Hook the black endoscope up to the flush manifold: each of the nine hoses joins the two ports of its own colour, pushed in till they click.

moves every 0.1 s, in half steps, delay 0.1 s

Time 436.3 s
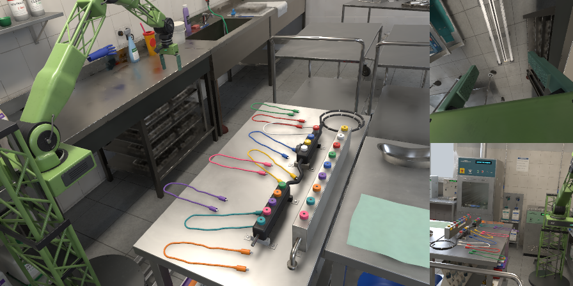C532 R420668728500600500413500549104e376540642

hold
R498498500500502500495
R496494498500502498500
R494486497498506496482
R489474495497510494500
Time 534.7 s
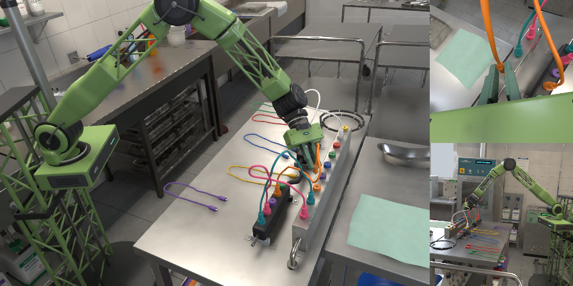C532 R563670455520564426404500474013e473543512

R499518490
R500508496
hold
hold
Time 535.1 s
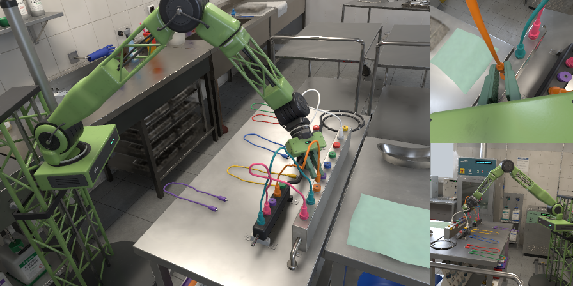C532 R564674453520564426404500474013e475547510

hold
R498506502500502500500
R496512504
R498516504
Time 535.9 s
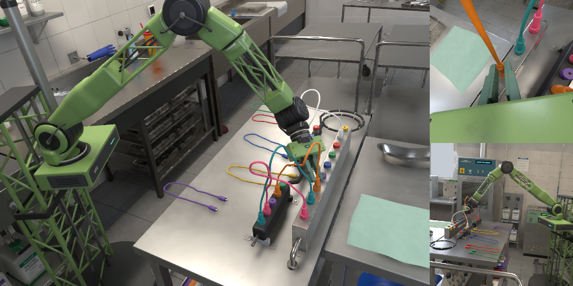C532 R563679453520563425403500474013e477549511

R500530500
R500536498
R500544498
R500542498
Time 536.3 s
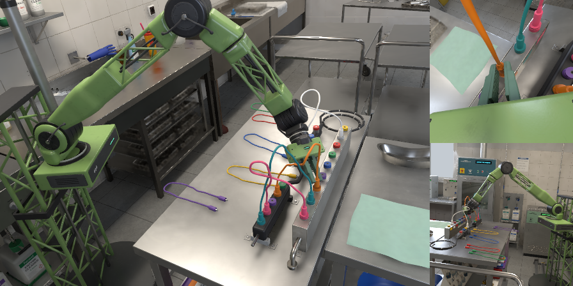C532 R563681454521562424403501474013e478551511

hold
hold
R500518498
R500502498
R500498498
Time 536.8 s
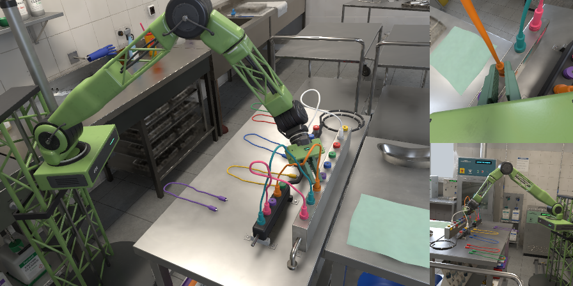C532 R563681454520562424403500475013e479552511

hold
hold
R500498500500500500515
hold
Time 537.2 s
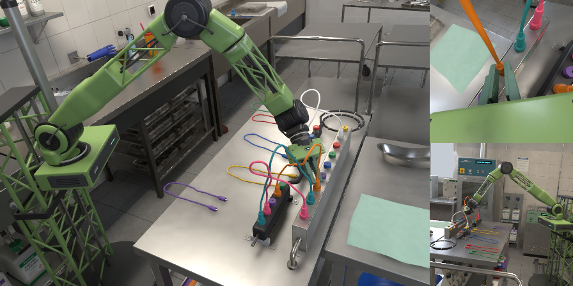C532 R563681454520564426403500474013e478551511

hold
hold
R500496504
R497490510
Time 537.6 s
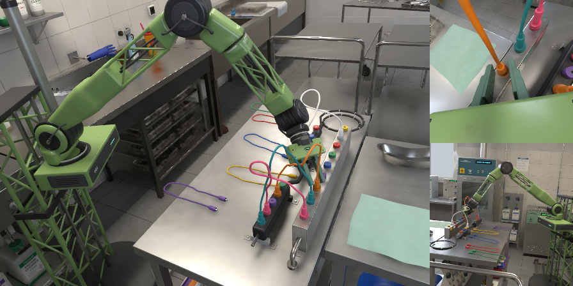C532 R563681454520564425403500475028e478551511

R492482523498498502500
R486474536497494506500
R479474544495484515500
R471480547493470525500
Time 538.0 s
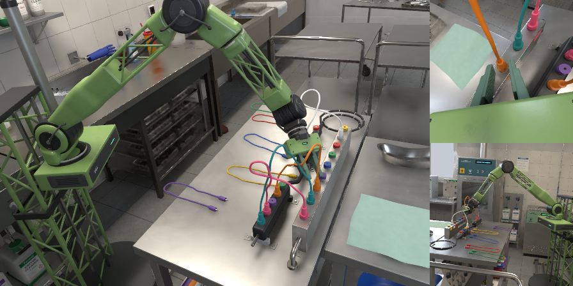C532 R562678457520563425404499473028e476547514

R466488544488458535500
R462498540484450542500
R460504538483446546500
R458504537481446548500
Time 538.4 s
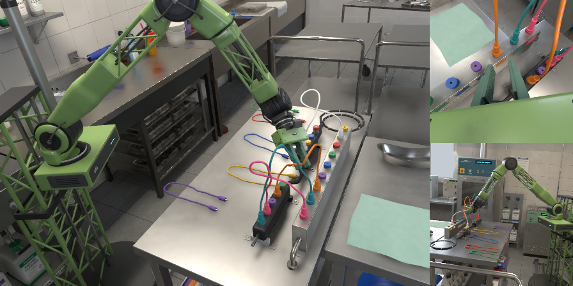C532 R554674468526562426420472447028e471540519

R458504539481446546500
R460504538481444546500
R460504536481444546500
R458506537480444544500
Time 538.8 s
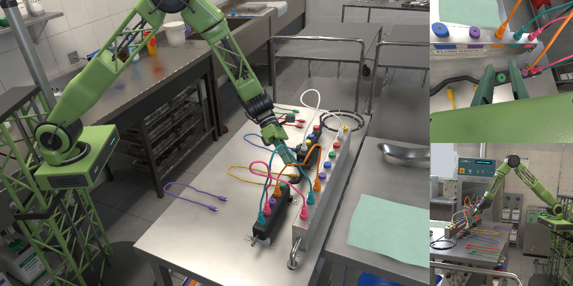C532 R546675475533562429456444430028e467534523

R458506539479444544500
R458504539478444542500
R460508538478444542500
R458510539478444542500
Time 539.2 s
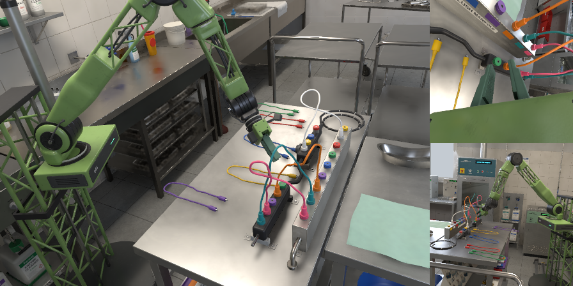C532 R536676485542565436515426435028e462529526

R456514541476444541500
R454522541474444541500
R452530541472444541500
R450534543470444539500
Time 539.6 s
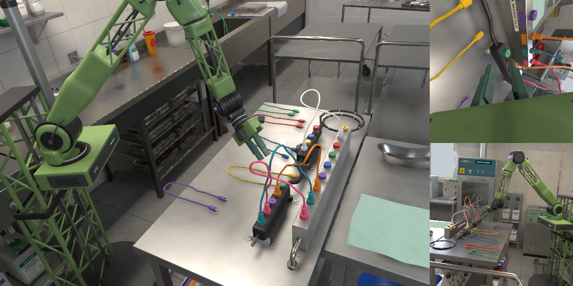C532 R528678492547567442556427460028e460527529

R450538543470444537500
R450538543472444537500
R450536543472442537500
R450536545472442537500
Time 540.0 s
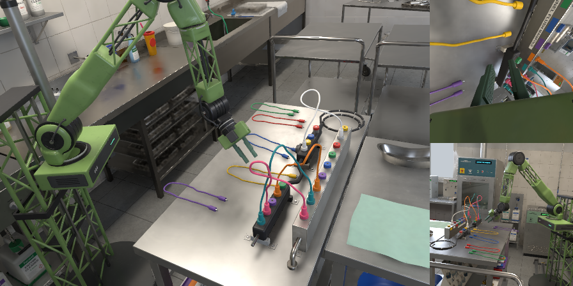C532 R517686502550569448583444506028e462529535

R450538545472442535500
R450538543472440535500
R452534543475444531500
R458532539479450526500
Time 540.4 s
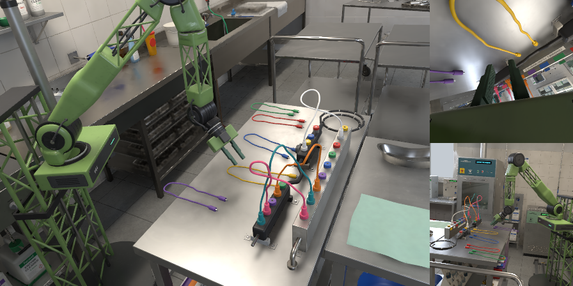C532 R505695513553573456578478558028e465533540

R467526530482460522500
R478516518490474515500
R487508511495486507500
R496502504498494502500
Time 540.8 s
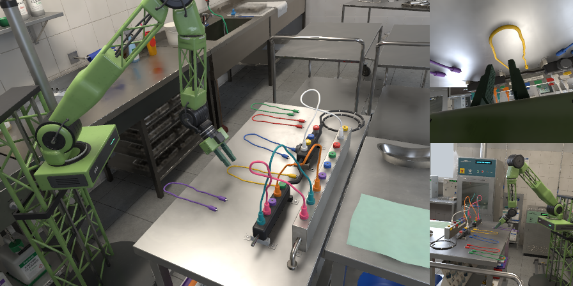C532 R498700519553576462559499581028e468536543

R500502500
R500500498
hold
B498496500
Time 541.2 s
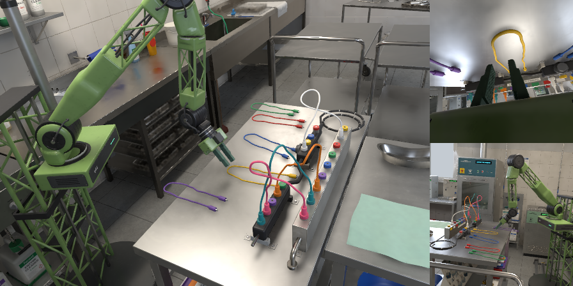C532 R497700520553576463557500582028e468537544

B494488500
B488476500
B482464499
B477454499
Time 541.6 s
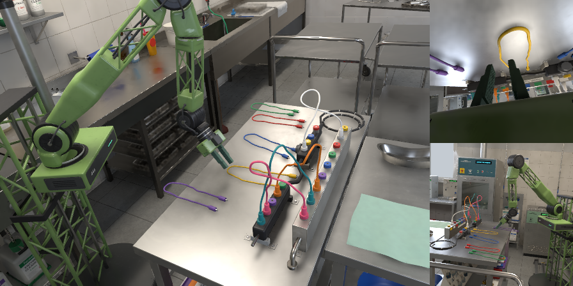C532 R494700515553576463557500582028e465537539

B474448499
B473446500
B473447500
B475451500
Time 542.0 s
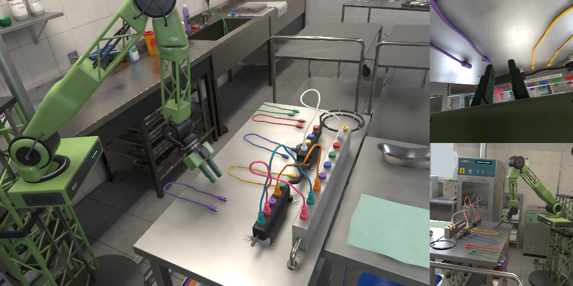C532 R482700494553576463557500582028e453537517

B479458500
B485469499
B491481499
hold
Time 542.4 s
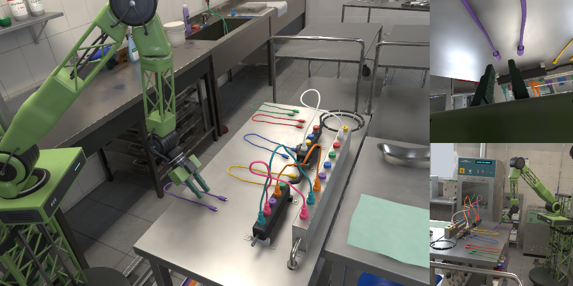C532 R472700475553576463557500582028e443537499

hold
hold
hold
hold
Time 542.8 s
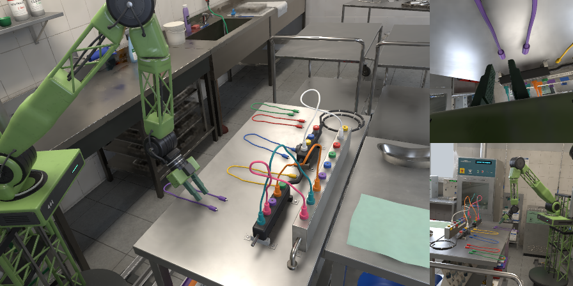C532 R471700474553576463557500582028e442537498

hold
R508512495
R517526490498500498500
R527538485
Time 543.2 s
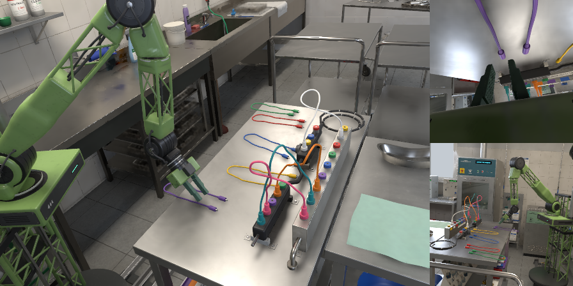C532 R471701474553576463557500582028e443537497

R526542483
R524534483
R517524488
R508510495
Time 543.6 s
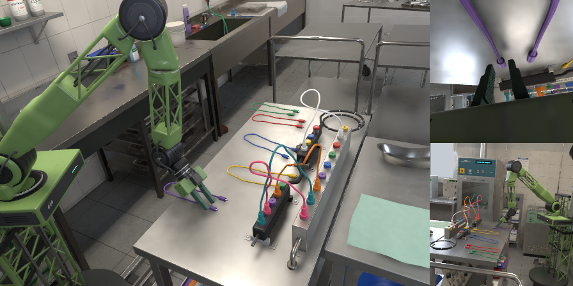C532 R477709470553576462557500582028e450546494

hold
hold
R500500500500500500472
hold
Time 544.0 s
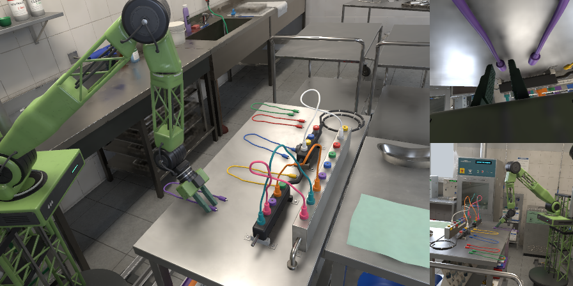C532 R478711469553576462557500582028e451547494

hold
hold
hold
hold
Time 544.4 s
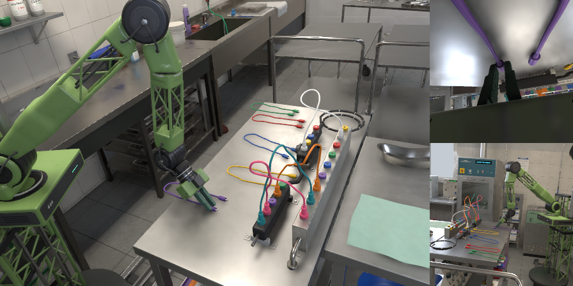C532 R478711469553576462557500582014e451547494

hold
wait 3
R500500502
hold
R500500502
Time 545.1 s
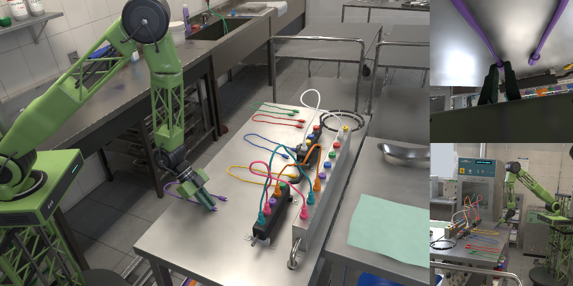C532 R478711469553576462557500582014e451547494

hold
hold
R500492500
R498482500
R498466502502496502500
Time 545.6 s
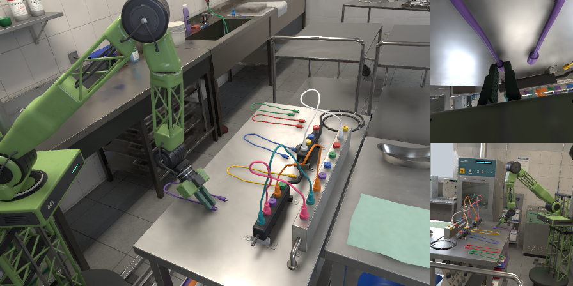C532 R478710470553576462557500582014e450547494

R500454502505490506500
R506446501509480511500
R512444503512468515500
R518446502510456517500
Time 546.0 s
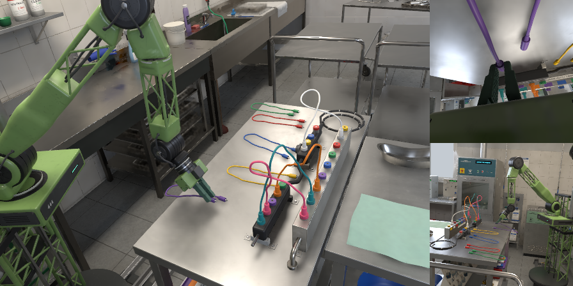C532 R479701470553579469551500586014e442536490

R521448504506448519500
R521450504500442522500
R520450502494440521500
R518456498490446517500
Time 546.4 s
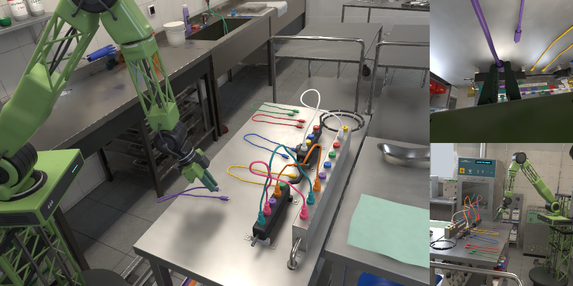C532 R483688471547588493510502599014e429522478

R514464499488454515500
R514468499487458513500
R514468497485458514500
R514468495479456512500
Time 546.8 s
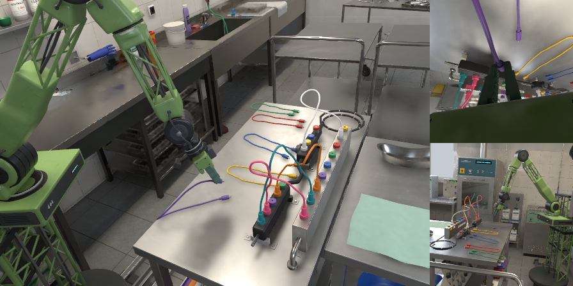C532 R487680471538593500475511596014e421515475

R514466497475456513500
R516472498477460512500
R515480494479466512500
R515486492479470510500
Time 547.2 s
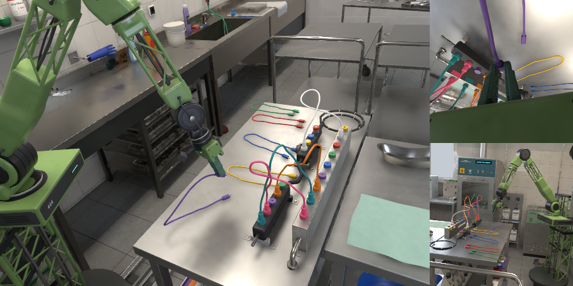C532 R489674470530595494445522581014e417512477

R515486494479470508500
R521488492475466511500
R537494484465456516500
R550504477457446517500
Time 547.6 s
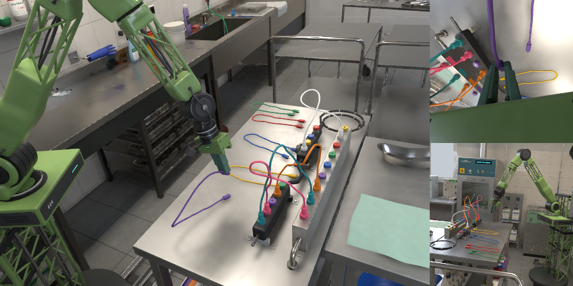C532 R493672468525596486428528564014e417512480

R558512474454442517500
R559514472452444517500
R561514471450446517500
R563514471448446518500
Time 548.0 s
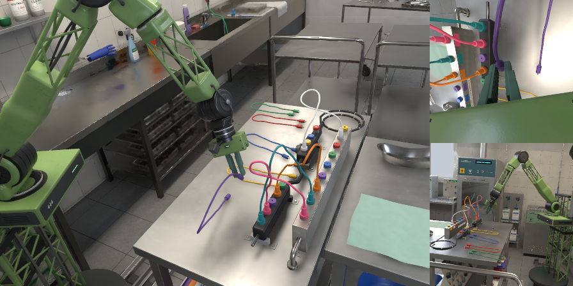C532 R506674462523590462405530512014e426519485

R563514471447448516500
R562516473449450515500
R560518476451456513500
R552520478459464510500
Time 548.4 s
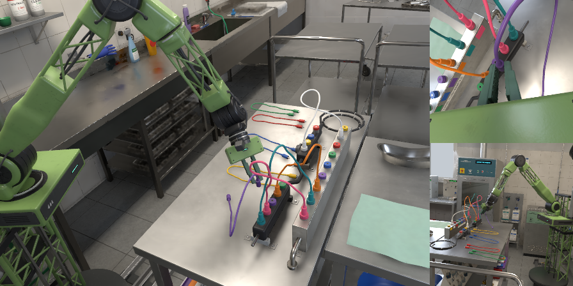C532 R519677456531574441407513467014e437530490

R542524481471474507500
R529524485482484504500
R517520492492492503500
R508512495
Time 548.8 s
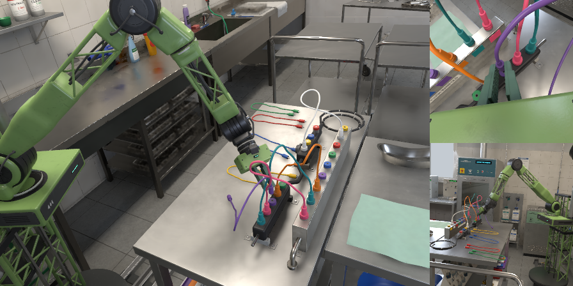C532 R528682452538564434413500450014e445540491

R502504498
hold
hold
R500512502
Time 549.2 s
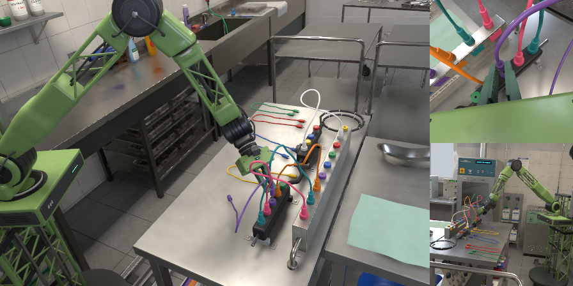C532 R528683452538564434413500450014e447542491

R500524502
R500528502
R498526500
R498522500
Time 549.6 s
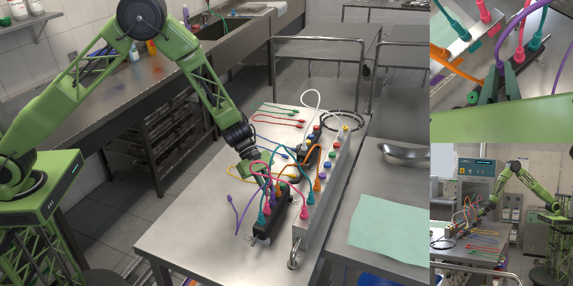C532 R528687452538564434413500450014e449544491

R500526500
R502532500
R502538500
R500532500
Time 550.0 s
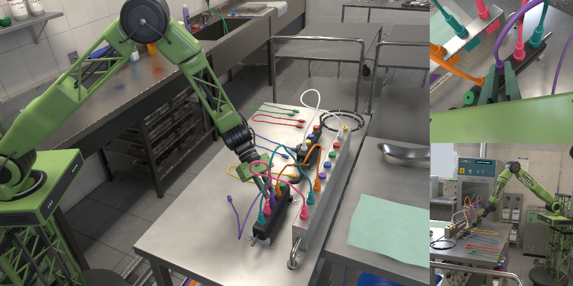C532 R528689452539562432413500450014e451547492

hold
hold
R500516500
R500502500
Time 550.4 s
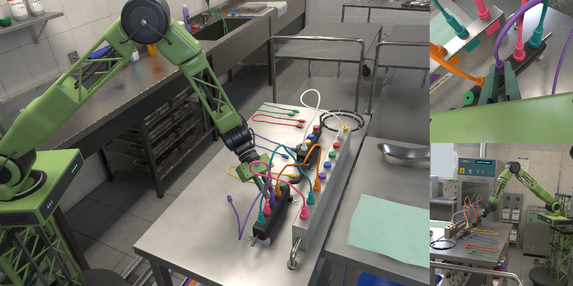C532 R528689452539561432413500450013e451548492

R500500500
hold
hold
R500498500502500500515
hold
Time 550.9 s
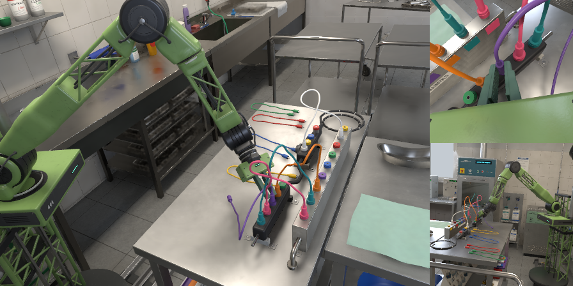C532 R528689452538564433413500450013e450547492

R500498500500500500500
hold
hold
hold
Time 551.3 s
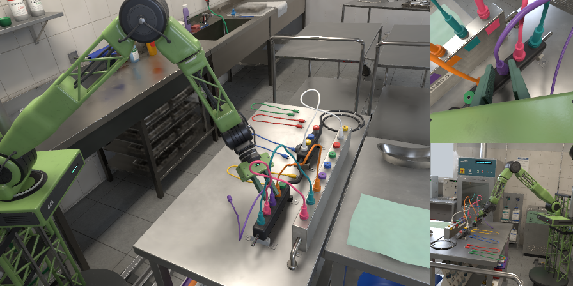C532 R528689452539564434413500450029e450546491

R498498504
R495492511
R486482520502500502500
R475474531502502504500
R458472543507504509500
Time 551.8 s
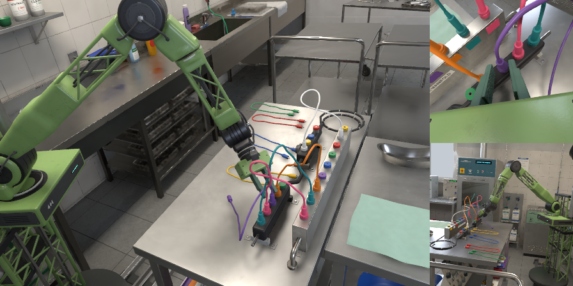C532 R527687454538565434413500450029e448544493

R441476548516504518500
R428480546525506524500
R422490544531506525500
R420498545535506525500
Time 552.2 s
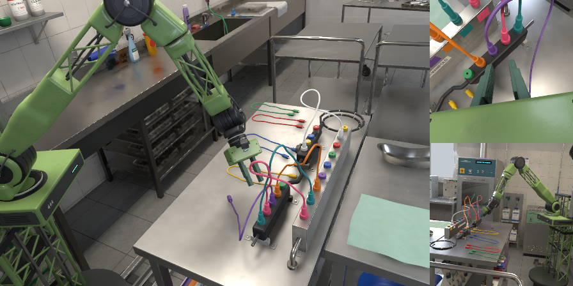C532 R515682464528575440412496453029e440534496

R420498545538504520500
R420496545540504518500
R422496542538504514500
R426496542537504510500
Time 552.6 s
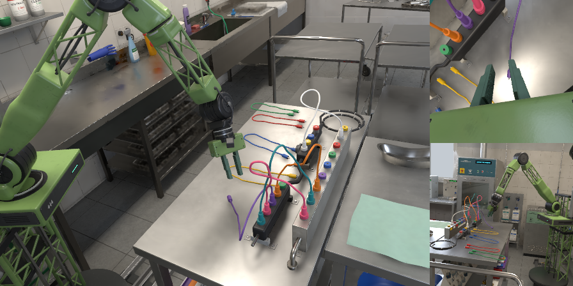C532 R500681473516590459412495454029e430523493

R432500537533504509500
R441504530531506507500
R462516518527508511500
R486526501524512516500
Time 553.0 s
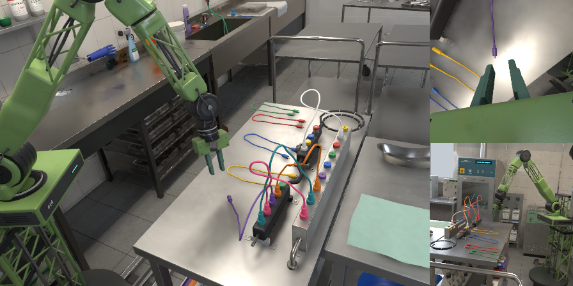C532 R485680481509598482410500456029e423517489

R507536493524514520500
R519538486528514521500
R524538483532514521500
R530540481536516516500
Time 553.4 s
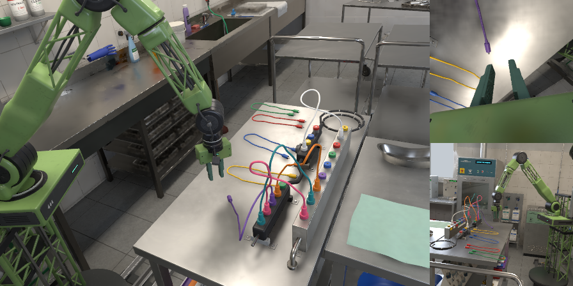C532 R482686482496600500407497464029e430523481

R530540483539516512500
R529538485543516508500
R529536485545516503500
R523526488536512500500
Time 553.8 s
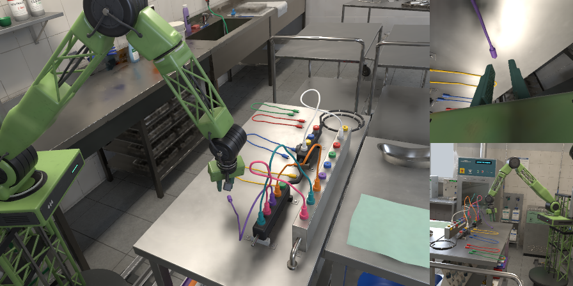C532 R489696477487594532404495474029e441536465

R515516492526508499500
R508508499514506499500
hold
hold
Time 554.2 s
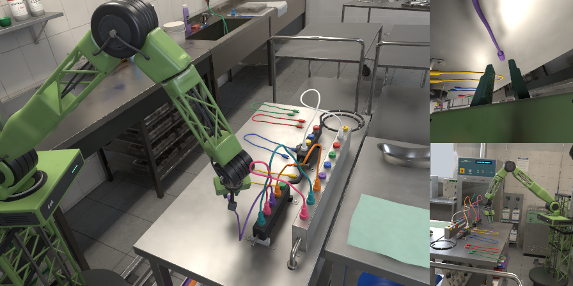C532 R493700476490585551402500481029e446544455

hold
R497514508502500502500
R494528517
R495540525502500500500
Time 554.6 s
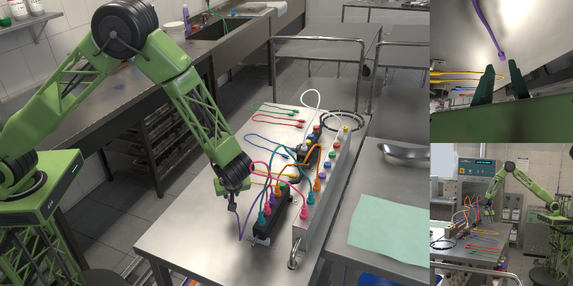C532 R493701476490585552402500481029e446545455

R493544529502500500500
R493540525
R496528517
R497512510
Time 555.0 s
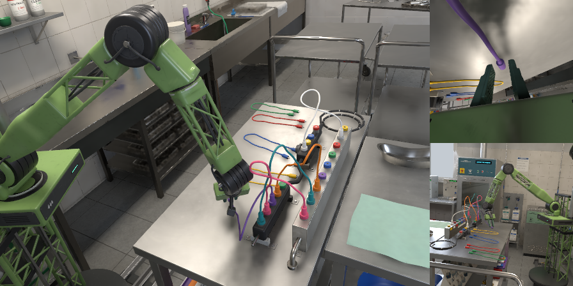C532 R492710482489584553402500481029e451551457

hold
hold
R500498498500500500472
hold
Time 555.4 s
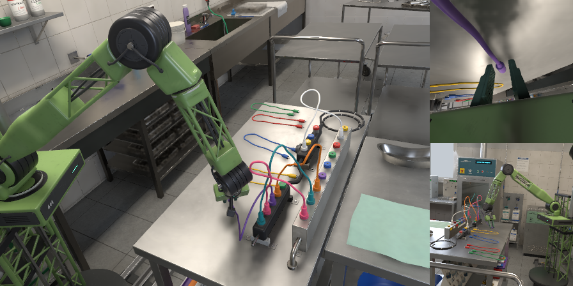C532 R491711483489584553402500481029e452552458

hold
hold
hold
hold
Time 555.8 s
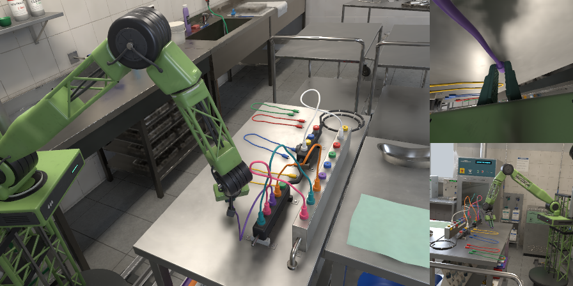C532 R491711483489584553402500481014e452552458

hold
hold
R500492500
R502480498
